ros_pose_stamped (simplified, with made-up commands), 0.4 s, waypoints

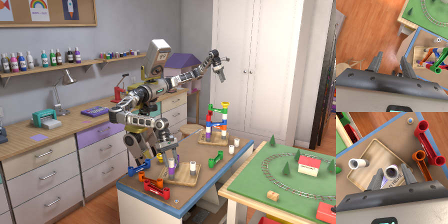R 469 -547 108, 34 -17 -93, -44 -90 0, 50. L 481 338 382, 36 10 -93, 5 -99 -9, 50. Base. Camera 1008 -1625 780, -43 85 -31, 89 45 -2
right_pose: {position: {x: 0.4691, y: -0.5473, z: 0.1081}, orientation: {x: 0.956, y: -0.220, z: 0.186, w: 0.044}}
right_gripper: {position: 0.0502}
left_pose: {position: {x: 0.4810, y: 0.3382, z: 0.3823}, orientation: {x: -0.981, y: -0.018, z: -0.186, w: 0.048}}
left_gripper: {position: 0.0502}
base: {forward: 0.0000, left: 0.0000, turn_left: 0.000}

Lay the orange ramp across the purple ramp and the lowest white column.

right_pose: {position: {x: 0.4689, y: -0.5476, z: 0.1244}, orientation: {x: 0.956, y: -0.220, z: 0.186, w: 0.044}}
left_pose: {position: {x: 0.4809, y: 0.3382, z: 0.3824}, orientation: {x: -0.981, y: -0.018, z: -0.186, w: 0.048}}
